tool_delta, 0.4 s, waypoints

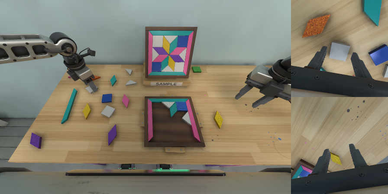R 380 329 217, 0 100 -1, 78 0 -63, 47. L -272 396 344, 0 100 0, 76 0 -66, 60. Base. Head 0 55. Camera 1281, 0 82 57, 100 0 0

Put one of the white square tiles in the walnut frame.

R500500500 L500500507 B500500500
